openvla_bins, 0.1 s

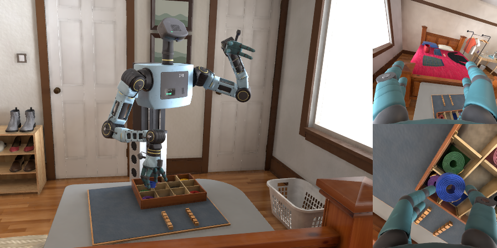R -167 274 1496, -13 99 8, 57 0 82, 54, tips 18 -5 130, 19 64 131, -19 92 115, -19 -28 131. L 260 -360 1608, 12 37 -92, -96 -21 -20, 112, tips 19 66 131, 19 -66 131, -19 -66 131, -19 66 131. Base. Camera 739, 4 -97 -24

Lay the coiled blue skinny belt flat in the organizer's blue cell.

141 130 126 127 120 128 89 128 128 128 128 128 128 128 128 128 128 128 128 128 128 128 128 128 128 255 128 128 128 128 128 128 128 128 128 128 128 128 128 128 128
